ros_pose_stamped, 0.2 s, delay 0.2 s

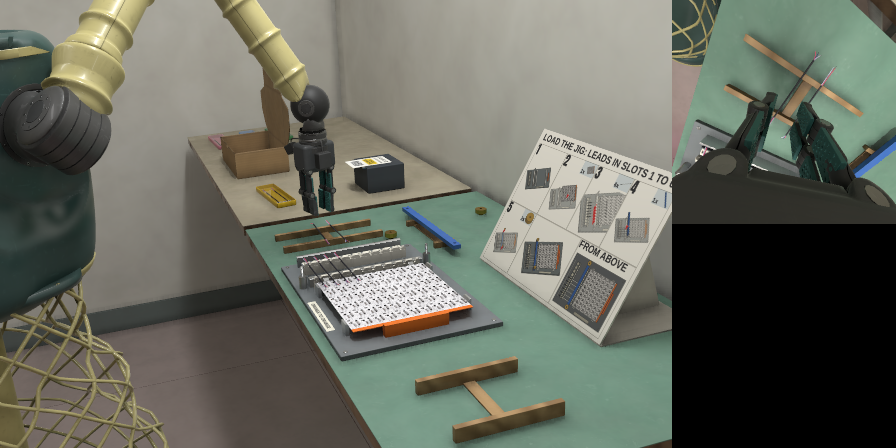R 609 -307 93, 0 0 -100, 96 -27 0, 29. Base. Camera -596 -1502 642, 68 65 -33, 67 -74 -7
pose: {position: {x: 0.6088, y: -0.3069, z: 0.0935}, orientation: {x: 0.797, y: 0.604, z: 0.000, w: 0.002}}
gripper: {position: 0.0293}
base: {forward: 0.0000, left: 0.0000, turn_left: 0.000}

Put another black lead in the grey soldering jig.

pose: {position: {x: 0.6201, y: -0.2907, z: 0.0647}, orientation: {x: 0.876, y: 0.483, z: 0.001, w: 0.001}}
